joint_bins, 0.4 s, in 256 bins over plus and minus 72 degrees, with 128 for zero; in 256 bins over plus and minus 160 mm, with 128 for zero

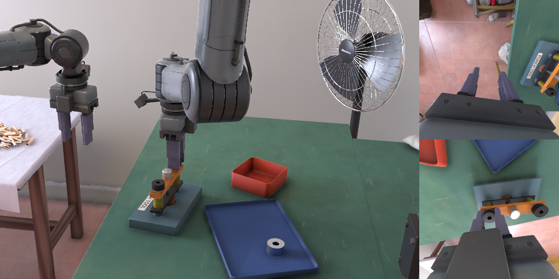R joints -5 0 -33 85 17 -81 103, 340 -53 105, 0 0 -100, -100 -7 0, 26. L joints -15 6 -7 104 -68 -85 -104, 284 168 153, 0 0 -100, 0 -100 0, 44. Torso joints 699. Base. Camera -756 -457 702, 87 26 -42, 30 -95 3

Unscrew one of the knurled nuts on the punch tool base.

130 132 129 129 99 127 105 45 128 128 128 128 128 128 128 120 129 128 128 128
